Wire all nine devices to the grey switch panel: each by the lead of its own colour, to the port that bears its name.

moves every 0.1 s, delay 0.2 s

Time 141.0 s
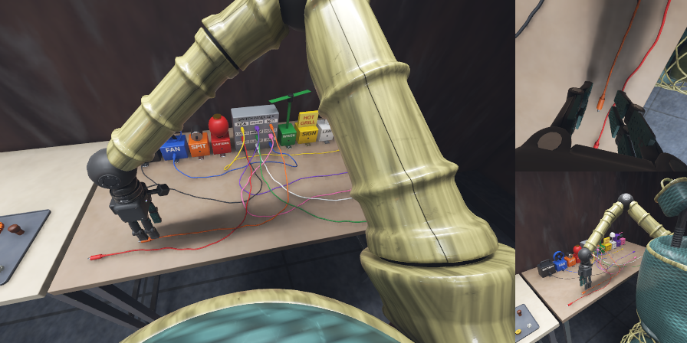C544 R423635333496600500521500402030e519506354 E487544

R500515498e492506501
R500509500e496504501
R501504500e498502501
Re499501501
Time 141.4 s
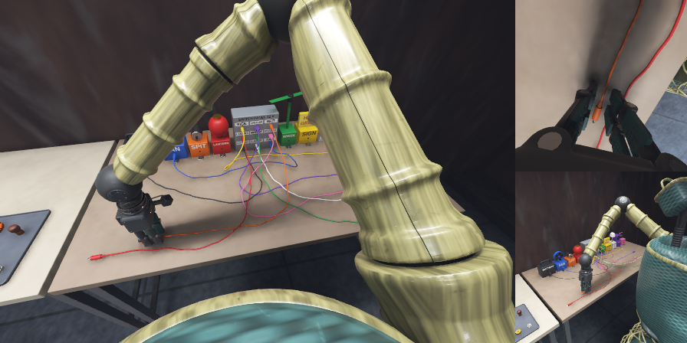C544 R423644332496600500523500403024e515510355 E487544

hold
hold
R500502500500500500490
R500502500500500500490
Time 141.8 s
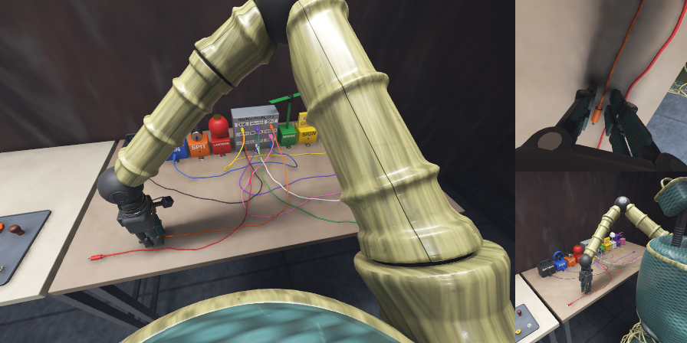C544 R423645332497600500523501403024e514511356 E487544

R500502500500500500490
R500501500500500500493
R500501500500500500493
R500501500500500501494
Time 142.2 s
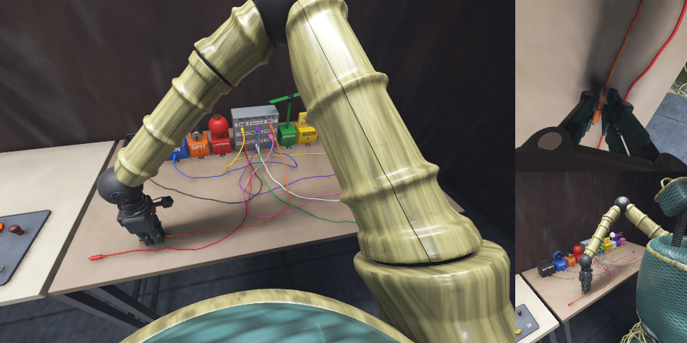C544 R423645332497600500523500403012e514511356 E487544

R501497502500502501494
R502487505500506500494
R503478508500510500500
R504477512500515500500e514486495
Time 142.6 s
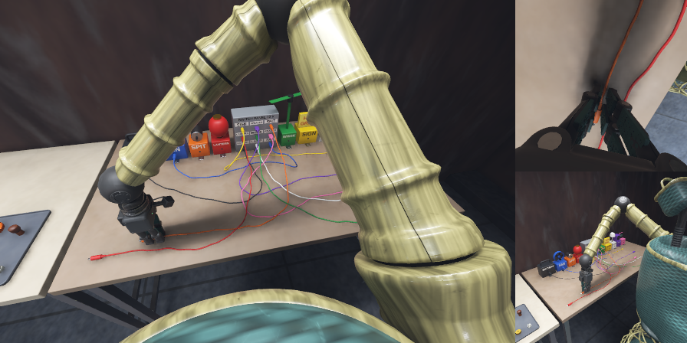C545 R423644332496600500521501402011e515510355 E487544

R505480516500517500500e515488496
R506483519500518500500
R507485520500518499500
R508487521500518499500
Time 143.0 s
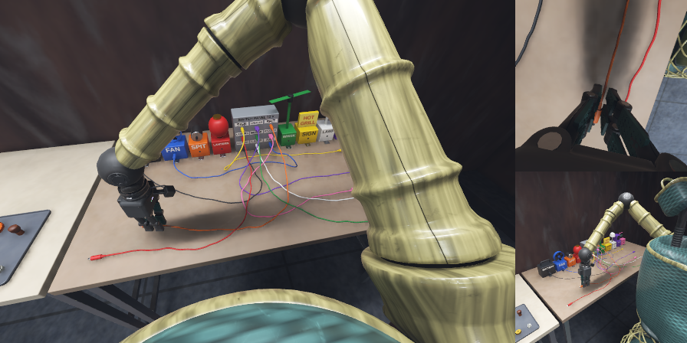C545 R425634338496600501498501400011e520504353 E487544

R508489522500518500500
R509491523500518500500e512493498
R509494524500518500500e510495499
R509496524500518500500e508495497
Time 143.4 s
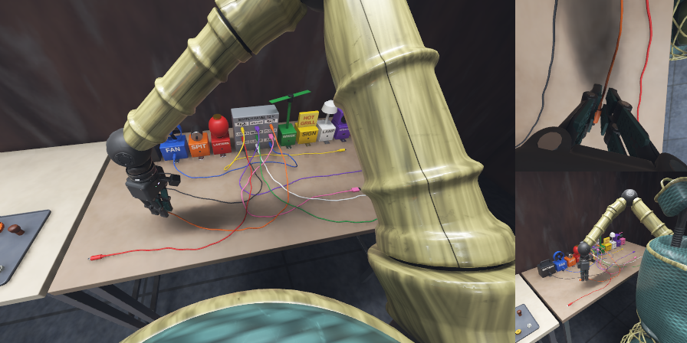C544 R429629348497600501471500404011e525499351 E487544

R509497524501518500500e506495497
R509498524501518500500
R510499524500518500500
R510501524500518500500
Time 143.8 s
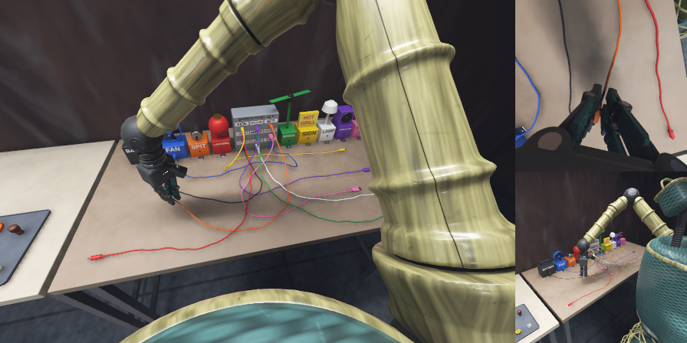C544 R433627358497600503446500416011e529497350 E487544

R510501524500518500500
R510502524501518500500
R509502524501518500500e501499499
R509502524500518500500
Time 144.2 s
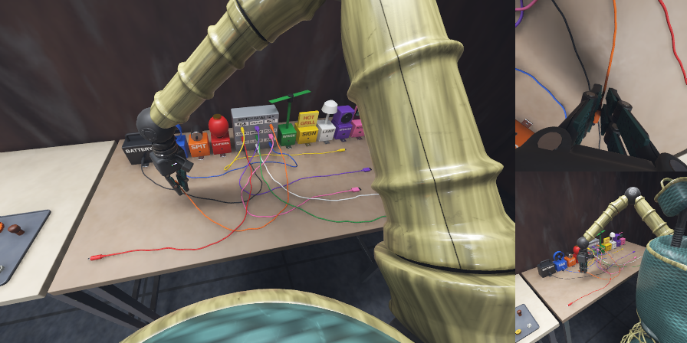C544 R437628369497600503425500434011e531496349 E487544

R509503524500518500500
R509504524501518500500
R507505524501518499500
R506505524500518500500e496504503
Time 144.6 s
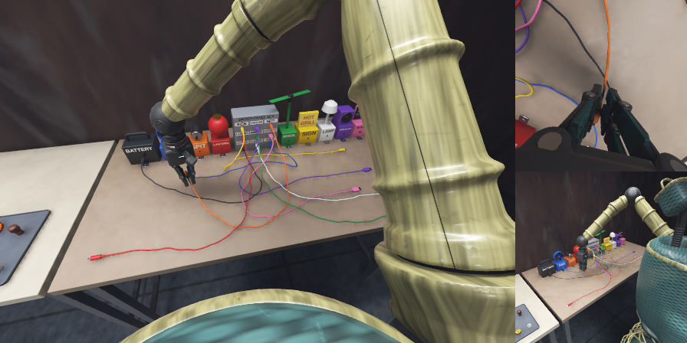C545 R441629379498600504410500457011e531496349 E487544

R506508528500515500500e498509507
R506513535500508500500e500517513
R504517538e500523518
R500517534501500500500e498522516
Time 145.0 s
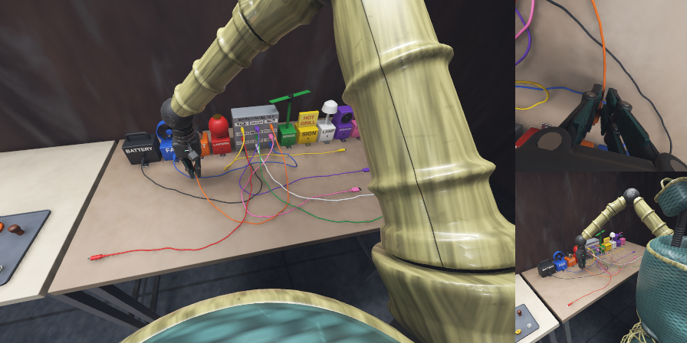C544 R444632391499600504402500480011e530498351 E487544

R498513524
R498506511
hold
R500500499
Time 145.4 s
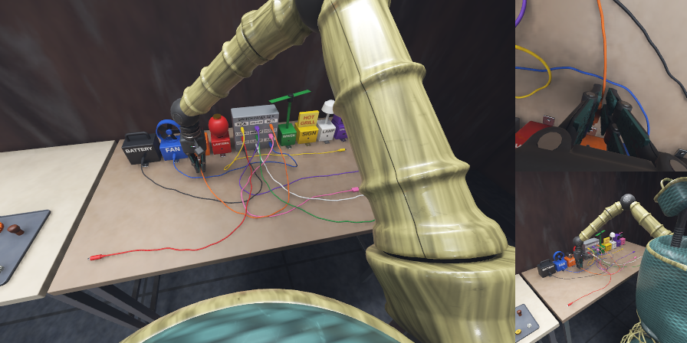C545 R445638404499600504402500480011e529507357 E487544

hold
R498500505
R493500519
R490501528
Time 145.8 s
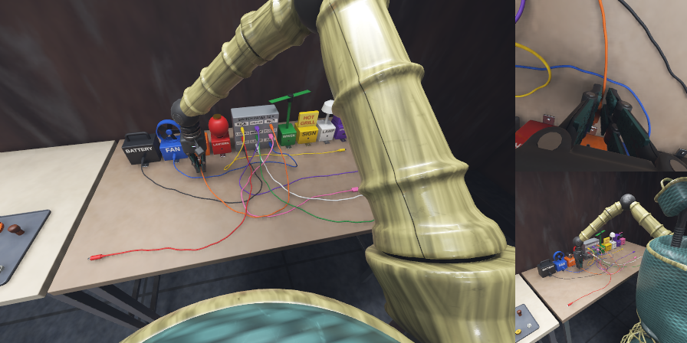C544 R445639404499600505402500480011e529507358 E487544

R492501526
R495500519
R498498512e501508505
R499499508
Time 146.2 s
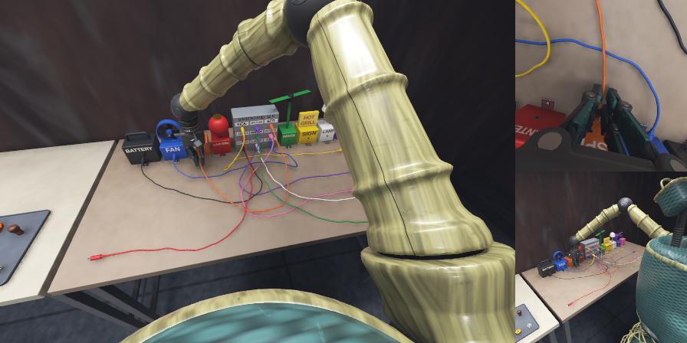C545 R441639415500600504402500480011e527513360 E487544

R499501508503500501500
R498500508505500501500
R497500510505500501500
R497499511504500501500
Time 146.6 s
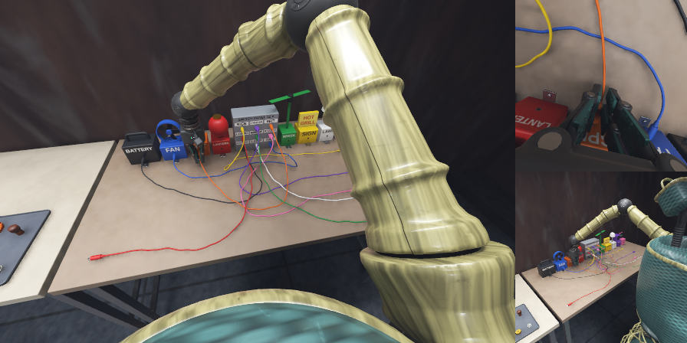C544 R441639418499600506402500480011e526515362 E487544

R498499509503500501500
hold
hold
R499499503
R500499498
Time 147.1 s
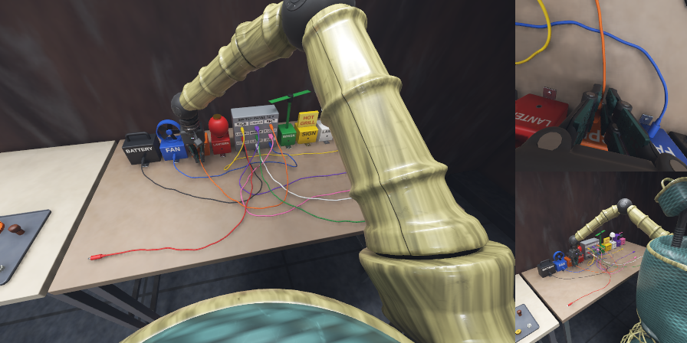C544 R440639420499600508402501481011e525515362 E487544

hold
R500499498
hold
hold
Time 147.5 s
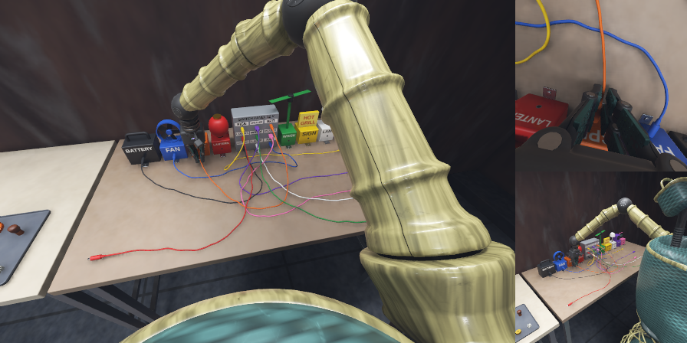C545 R441639419498599510402500481011e525513360 E487544

R500499498500500500535
hold
R500499499
R500499501
hold
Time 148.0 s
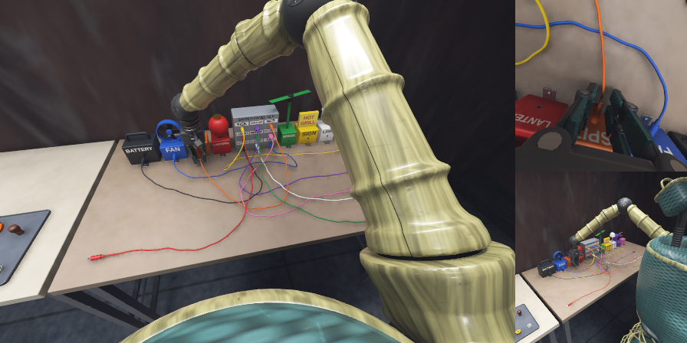C544 R441639419498599510402500481037e525513360 E487544

hold
R501495495
R502486488
R504479479500497500500
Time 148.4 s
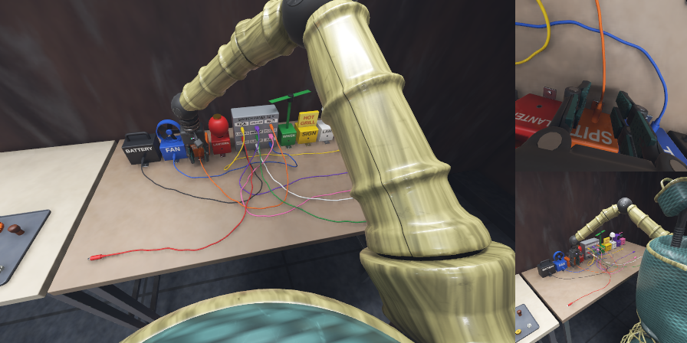C544 R441639419498599510402500481046e525513360 E487544

R506480468500492500500e516477489
R505485462500487500500e517480490
R502491460499484500500e514485492
R495494458498482499500e508490494
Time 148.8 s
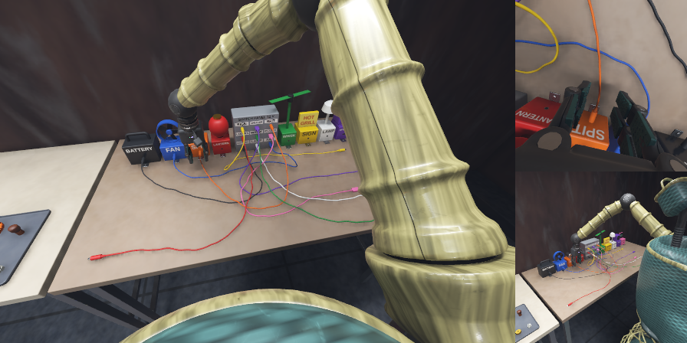C544 R442632410497599510403500475046e529505356 E487544

R489496459499481499500e502494496
R483499460499481499500
R480501461498481499500
R478501463498482499500
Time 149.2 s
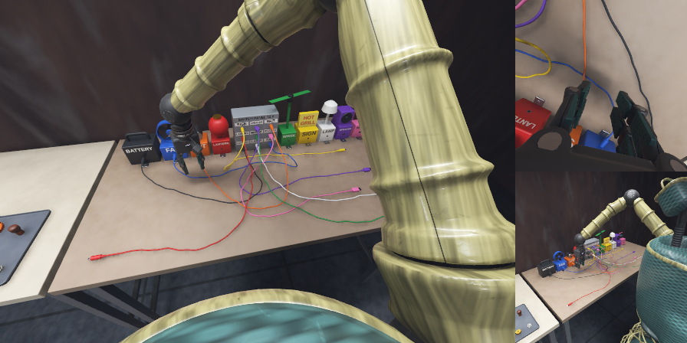C544 R440629392496599509413501451046e532500353 E487544

R477501464499482500500
R476502464499481500500e488506501
R476503464499481499500e486508502
R475502465499482499500e484507501
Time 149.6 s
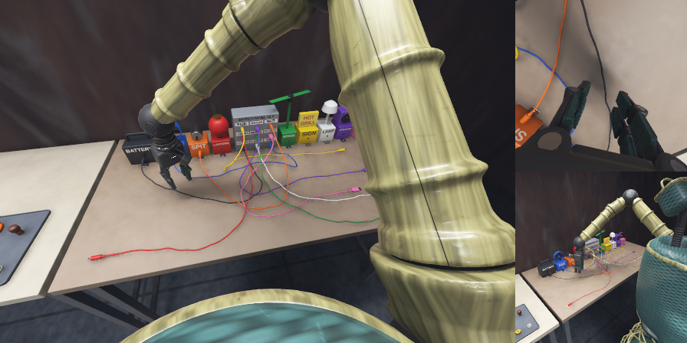C545 R431629376495600506430501428046e527499351 E487544

R475502465499482500500e483507500
R476502464499481500500e482507500
R476502465499481500500e481508499
R476502465500482499500e480508498
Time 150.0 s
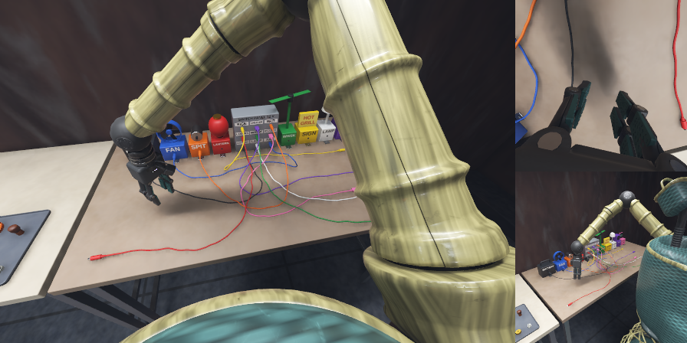C544 R420630361495600504453501412046e520502352 E487544

R475502464500482499500
R475502465500481500500
R476502465499481500500
R476502465499482499500
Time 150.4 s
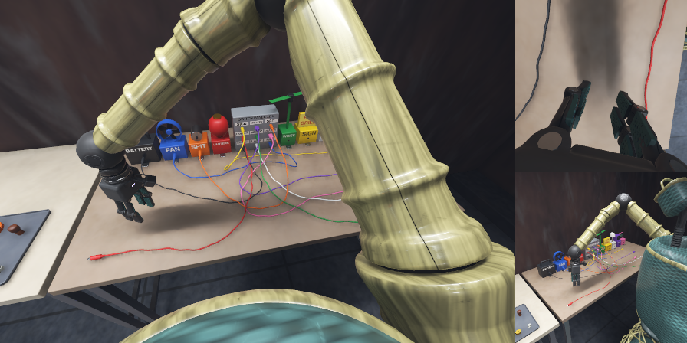C545 R410631345495600502480501402046e511505350 E487544

R476502465500482499500e476511496
R477502465500484500500e477511495
R479502468500488500500e478508493
R485501477500492500500
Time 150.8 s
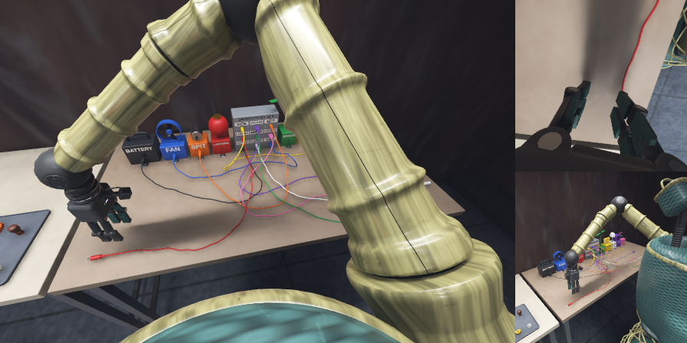C544 R399632330497600500508501400046e500510348 E487544

R493500490
hold
hold
R500500500
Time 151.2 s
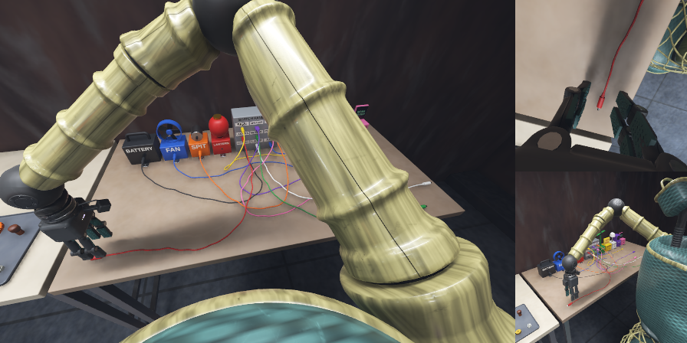C544 R392633320497600500521501402046e493512346 E487544

R500506498500500500478
R501516497
R501522497500501500500
R501523498
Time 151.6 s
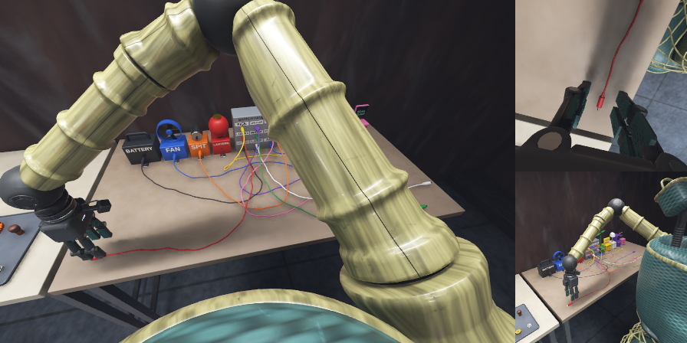C544 R392633320497600500521501402040e493512346 E487544

R501519498e493509502
R501514499
R500508500
hold
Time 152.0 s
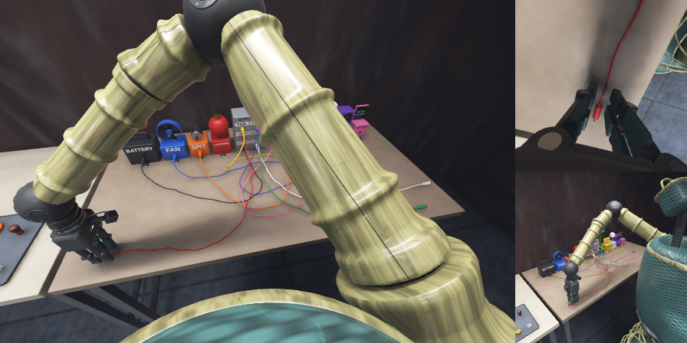C544 R393643319497600500520501402024e489516346 E487544

hold
R500502500500500500476
hold
hold
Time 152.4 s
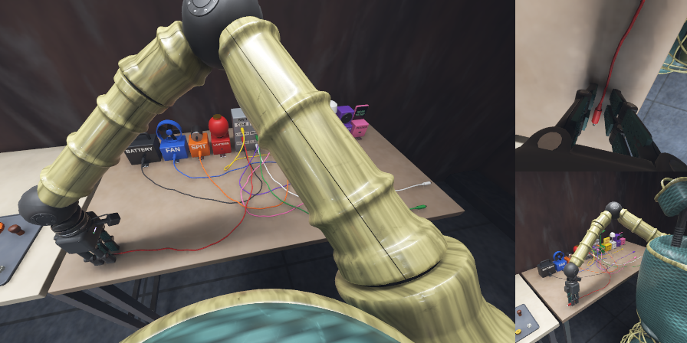C544 R393645319497600500520501402024e488517346 E487544

hold
hold
hold
R501494503500501501500
R504482508500504501500
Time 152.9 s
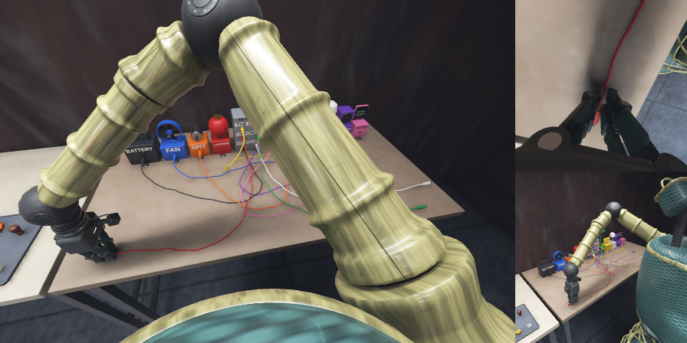C544 R393645319497600500520501402011e488517346 E487544

R509472515500509500500
R514470521500514499500e524481502
R515471525500517500500e527482503
R516473527499518500500
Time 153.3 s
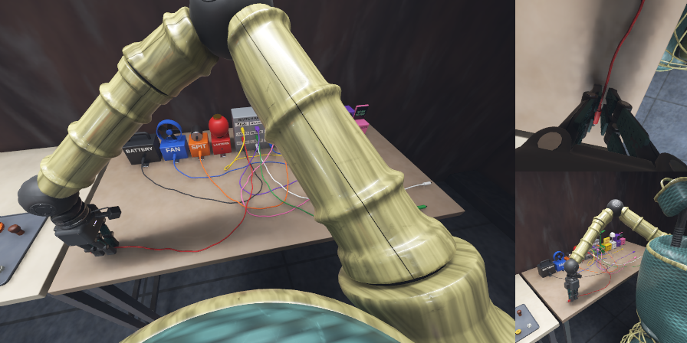C544 R395638322496600500513501401011e493512346 E487544

R518475528500518499500
R518477528500518499500
R519479528500518500500
R522483530500518500500e526486500
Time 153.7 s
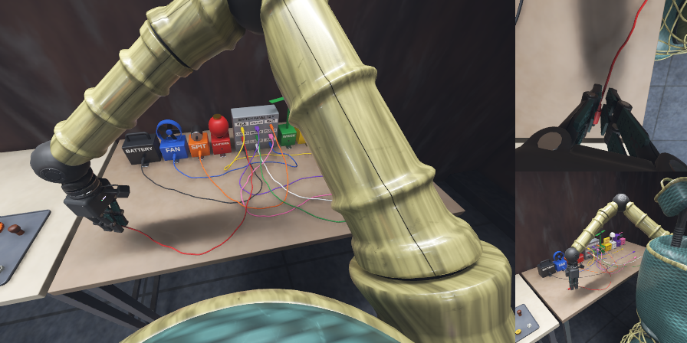C545 R402626334496600501486500401011e504504346 E487544

R525486530500518500500e525488501
R526490529500518499500e524489500
R527493529500518499500e523490499
R528497529500518500500e522491499
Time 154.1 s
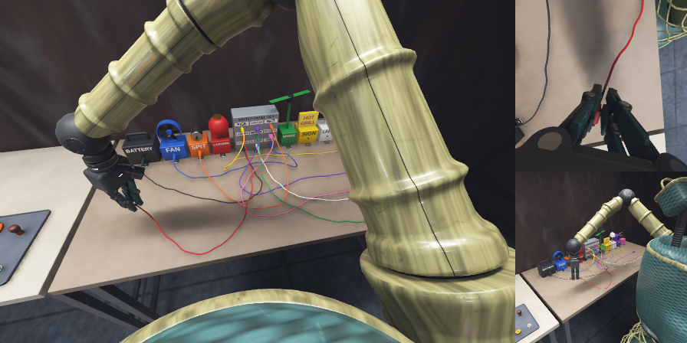C545 R412619346496600502460500408011e515498346 E487544

R529500528500517500500e521492500
R530503527500517499500e519493500
R531505526501518499500e517494499
R531507526501518500500
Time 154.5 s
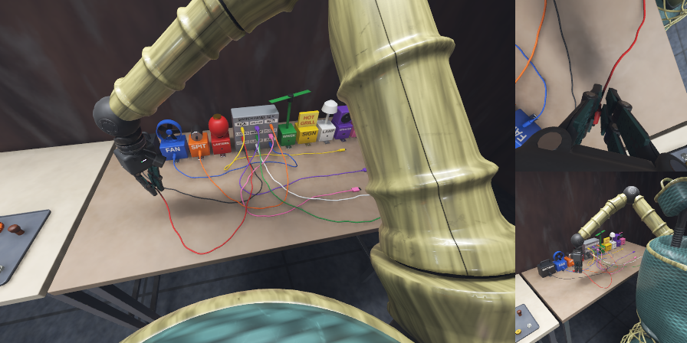C544 R424617359497600502437500423011e526494346 E487544

R531508525500518500500
R531509525500518500500
R530510525500518499500e513498501
R530510524500518499500e512499502
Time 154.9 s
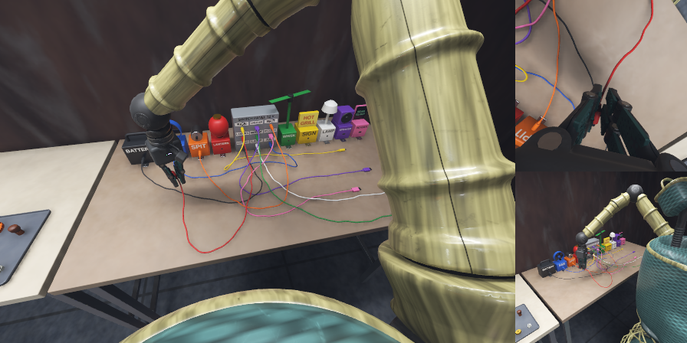C544 R438620370498600503418500443011e533492346 E487544

R530510525501517500500e512499501
R530511526501517500500
R529512528500514499500
R529515532500508499500
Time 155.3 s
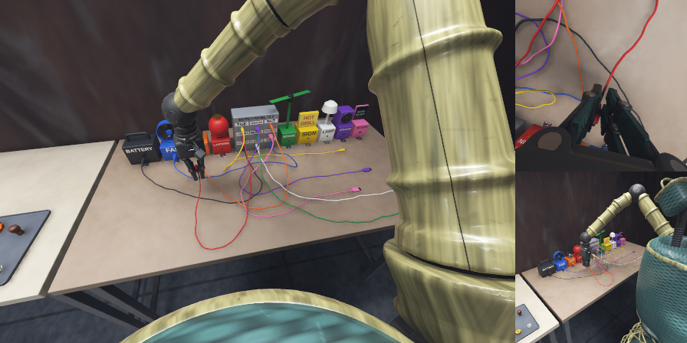C545 R451624381498600503406500467011e539491347 E487544

R528519536500503500500e516516516
R523520537e515521518
R515519534501500500500e508521517
R505517529e500519515
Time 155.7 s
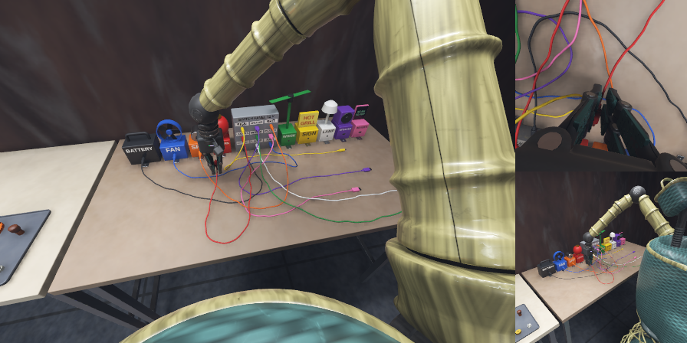C544 R464631395499600503402500480011e545496351 E487544

R500512520
R499506508
hold
hold
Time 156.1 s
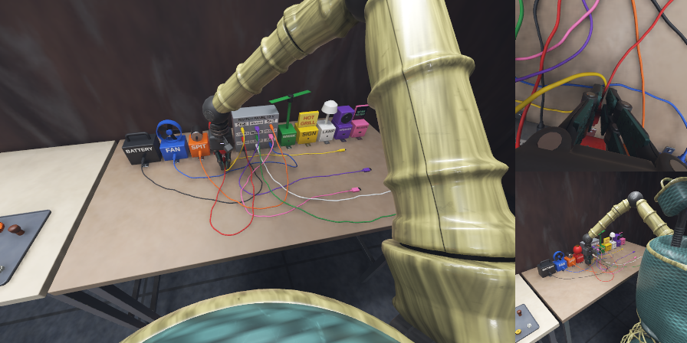C545 R468639408499600503402500481011e547504358 E487544

hold
hold
R494500515
R489500529
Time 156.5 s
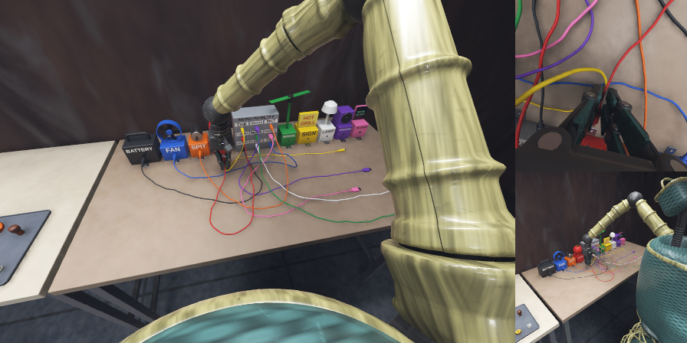C544 R468639408499600504402500480011e547504358 E487544

R490501530
R494501522
R498499513e500509505
R498499509
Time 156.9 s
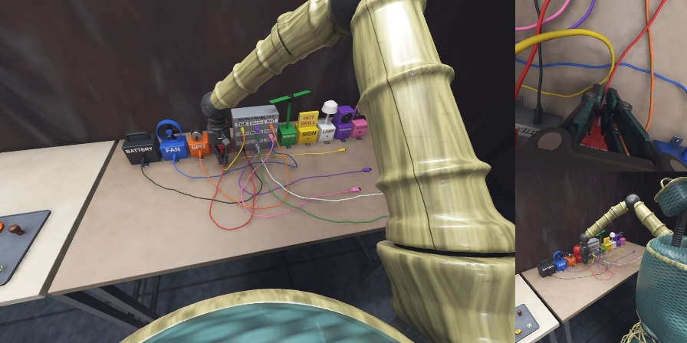C545 R465639417500600503402500480011e544509361 E487544

R498500508503500501500
R497500508505500501500
R497500509505500501500
R497499510505500501500
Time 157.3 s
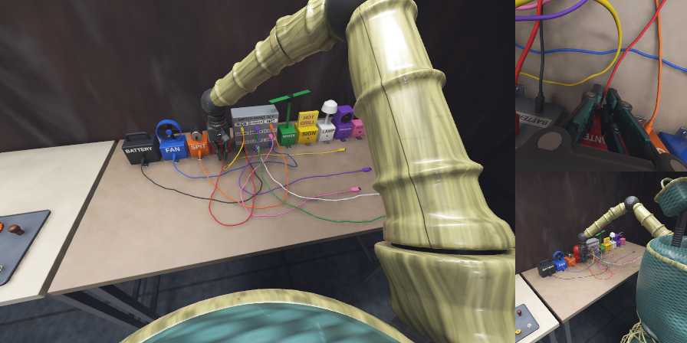C545 R464639422499600505402500481011e544511362 E487544

R498499508
hold
hold
R499499502
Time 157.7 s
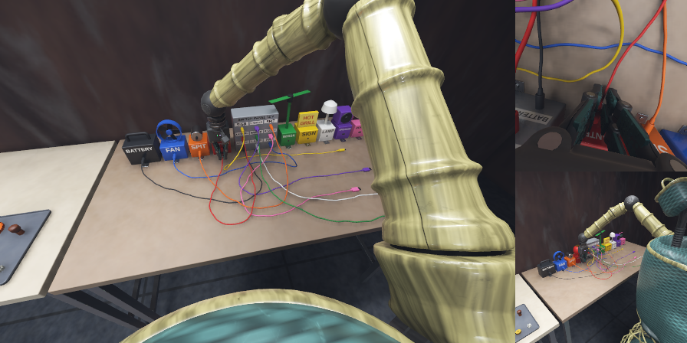C544 R464639424499600509402501481011e542511362 E487544

R500499498
R500499497
hold
R500498497
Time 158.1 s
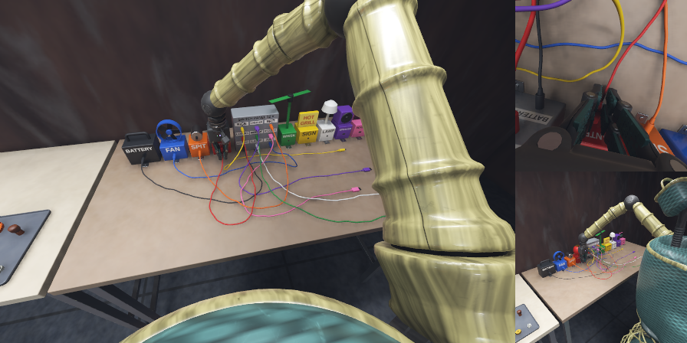C545 R464639423498599510402500481011e542509361 E487544

hold
R500499499
hold
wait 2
R500499500
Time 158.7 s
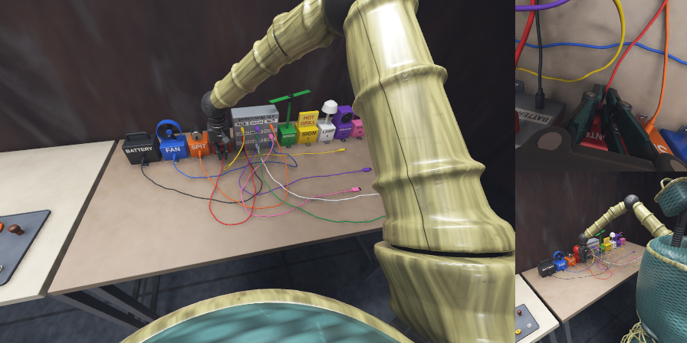C545 R464639423498599511402500481011e542509361 E487544

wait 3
R500499499500500500535
hold
R500499498
hold
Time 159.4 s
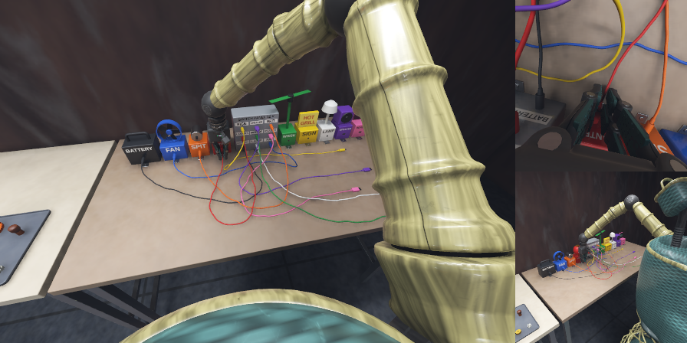C545 R464639423498599510402500481017e542509361 E487544

hold
R501494495
R502484488
R505478475500502500500
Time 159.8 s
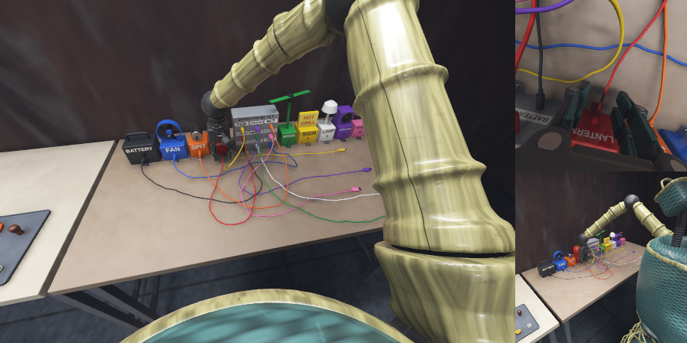C545 R464639423498599510402500481046e542509361 E487544

R508479462500505500500e508469478
R518484459499509500500e511468476
R532488463499514500500e515469475
R544492473499517500500e520473477
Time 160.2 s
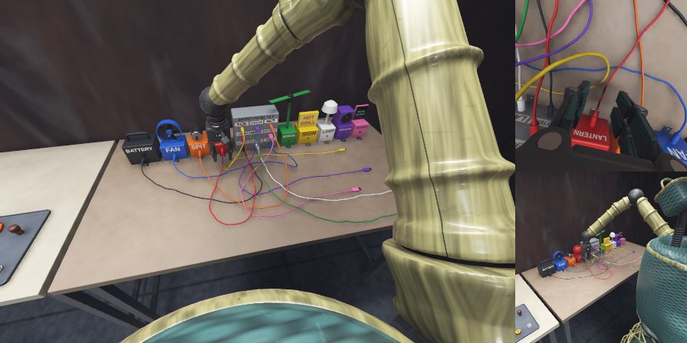C544 R467631410498599511401500486046e544499354 E487544

R551495483498518500500e524479481
R554497490498518499500e526484484
R555498494498518499500
R556498496498518500500
